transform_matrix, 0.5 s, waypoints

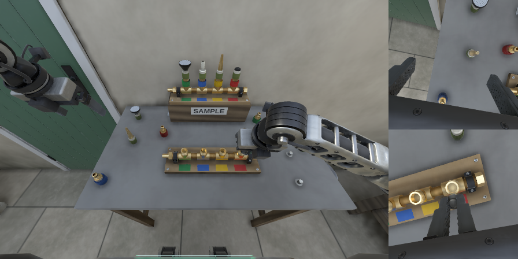R 358 -173 117, 31 -2 -95, -6 -100 0, 12. L 426 340 223, 34 0 -94, -1 -100 0, 110. Base. Head 0 49. Camera 118 0 495, 66 0 -75, 0 -100 0
right matrix: 0.947 -0.059 0.315 0.358 -0.055 -0.998 -0.021 -0.173 0.315 0.002 -0.949 0.117; gripper: 0.012
left matrix: 0.940 -0.006 0.341 0.426 -0.005 -1.000 -0.003 0.340 0.341 0.001 -0.940 0.223; gripper: 0.110
base: 0.000 0.000 0.000
head: 0.000 0.855

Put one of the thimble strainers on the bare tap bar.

right matrix: 0.946 -0.056 0.318 0.372 -0.053 -0.998 -0.018 -0.175 0.318 0.000 -0.948 0.110; gripper: 0.010
head: -0.001 0.854
